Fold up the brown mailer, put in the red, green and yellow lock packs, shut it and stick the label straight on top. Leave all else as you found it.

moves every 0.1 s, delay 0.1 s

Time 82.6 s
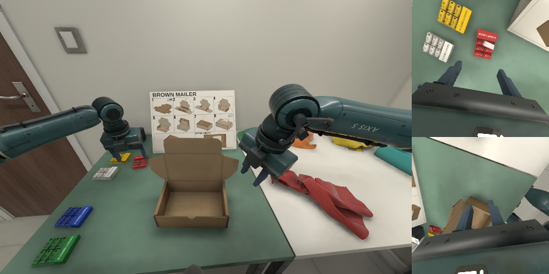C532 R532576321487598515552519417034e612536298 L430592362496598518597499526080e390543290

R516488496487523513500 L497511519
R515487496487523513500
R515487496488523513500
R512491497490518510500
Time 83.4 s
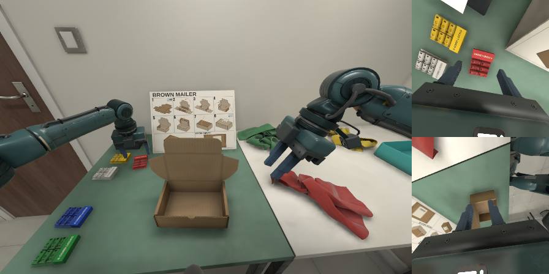C532 R542568319462593500498500400034e624540283 L428597373496599513596500528080e399546297

L502521499500503500500
L501525500
L499522502500501500500
L499514502
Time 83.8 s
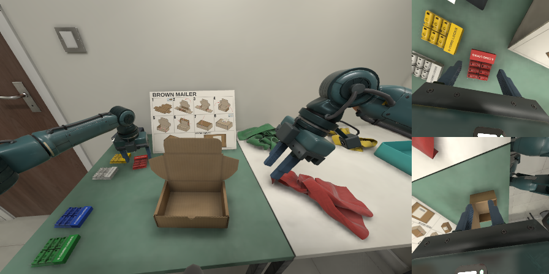C532 R542568319463593500499500400034e624540283 L428604373497599513597500526080e399549297

hold
hold
L500499500500500500471
hold
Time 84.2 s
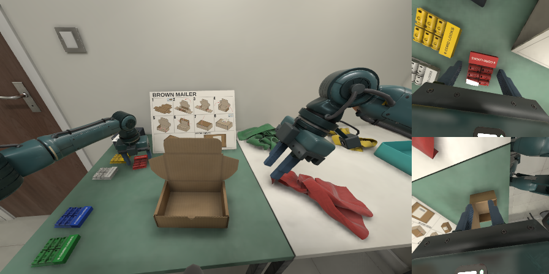C531 R542568319463593500499500400034e624540283 L428608373497599513597500525080e399551297

L500500500
hold
hold
hold
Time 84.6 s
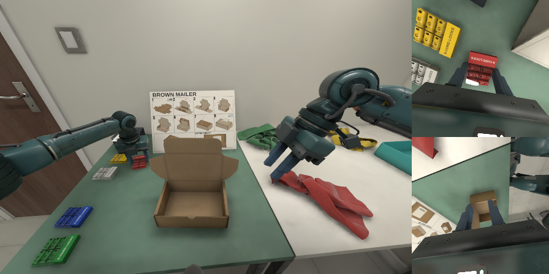C532 R542568319463593500499500400034e624540283 L428608373497599513597500525055e399551297

L500499500
L500494500500500500494
L500486500
L500477500e499486500
L500473500
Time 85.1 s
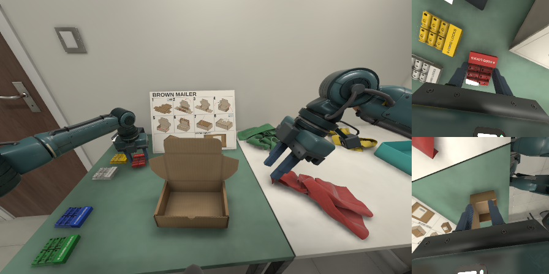C532 R542568319463593500499500400034e624540283 L428604373497599513597500525055e399550297

L500481500
hold
hold
hold
hold
